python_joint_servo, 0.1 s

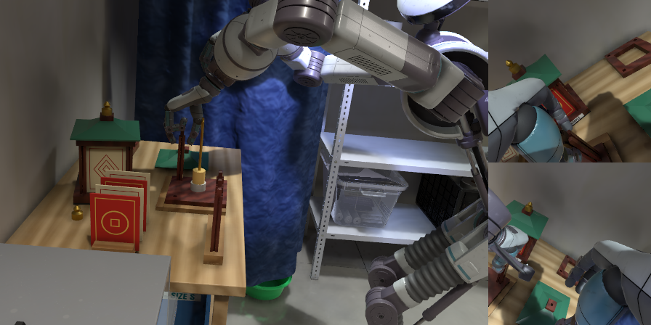R joints 106 23 -54 107 54 -100 48, 730 44 1131, 0 0 -100, 95 32 0, 55, tips 21 20 153, 30 96 155, 6 96 155. L joints -30 136 47 111 64 -62 97, 772 239 958, -2 1 -100, -93 -38 1, 16, tips 21 -33 153, 23 -84 155, 9 -54 87. Torso joints 405. Base. Camera 232 1475 1410, 25 -90 -35, -95 -30 10
right.servo_j([1.848, 0.404, -0.943, 1.875, 0.942, -1.752, 0.839])
right.gripper.move(0.055)
right.move_thumb(0.021, 0.020, 0.153)
right.move_index(0.030, 0.096, 0.155)
right.move_middle(0.006, 0.096, 0.155)
left.servo_j([-0.517, 2.381, 0.814, 1.935, 1.111, -1.089, 1.689])
left.gripper.move(0.016)
left.move_thumb(0.021, -0.033, 0.153)
left.move_index(0.023, -0.084, 0.155)
left.move_middle(0.009, -0.054, 0.087)
torso.move(0.405)
base.move(0.000, 0.000, 0.000)

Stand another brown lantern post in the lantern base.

right.move_thumb(0.022, 0.021, 0.153)
left.move_index(0.023, -0.083, 0.155)
left.move_middle(0.009, -0.054, 0.089)
